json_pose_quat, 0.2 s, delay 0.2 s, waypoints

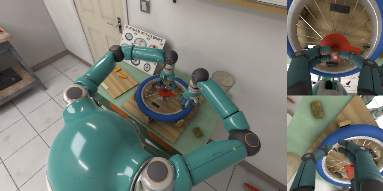R 490 -124 156, -1 0 -100, -77 64 1, 13, tips 0 -16 146, 12 15 147, -12 14 147. L 521 50 153, 1 -2 -100, 15 -99 2, 17, tips 0 18 130, 12 -16 131, -12 -16 131. Base. Camera -11 -248 820, 46 42 -78, 68 -74 0
{"right": {"position": [0.490, -0.124, 0.156], "rotation": [0.004, 0.427, -0.904, -0.003], "gripper": 0.013, "thumb": [0.000, -0.016, 0.146], "index": [0.012, 0.015, 0.147], "middle": [-0.012, 0.014, 0.147]}, "left": {"position": [0.521, 0.050, 0.153], "rotation": [0.008, 0.997, 0.075, 0.002], "gripper": 0.017, "thumb": [0.000, 0.018, 0.130], "index": [0.012, -0.016, 0.131], "middle": [-0.012, -0.016, 0.131]}, "base": [0.000, 0.000, 0.000]}

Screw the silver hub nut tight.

{"right": {"position": [0.490, -0.124, 0.155], "rotation": [0.003, 0.427, -0.904, -0.002], "gripper": 0.014, "middle": [-0.012, 0.015, 0.147]}, "left": {"position": [0.522, 0.050, 0.153], "rotation": [0.007, 0.882, 0.472, -0.003], "gripper": 0.018}}
